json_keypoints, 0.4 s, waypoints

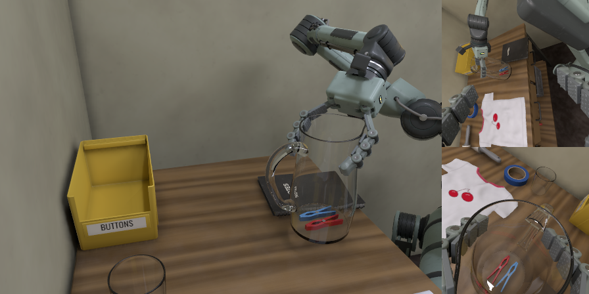R 470 -347 198, 76 -18 -62, -23 -97 0, 95. L 342 26 411, -21 -75 -63, -73 55 -41, 116. Camera 1000 -213 476, -77 -46 -44, -51 86 0
{"right": {"points": [379.0, -325.5, 272.8, 483.6, -291.5, 198.1, 456.9, -403.1, 198.0]}, "left": {"points": [367.2, 116.0, 486.3, 292.8, 62.9, 383.0, 392.0, -11.2, 439.2]}}

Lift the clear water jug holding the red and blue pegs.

{"right": {"points": [377.7, -325.2, 300.8, 481.7, -295.8, 226.5, 457.2, -398.5, 226.7]}, "left": {"points": [366.6, 116.4, 486.2, 292.3, 63.3, 382.9, 391.5, -10.8, 439.2]}}
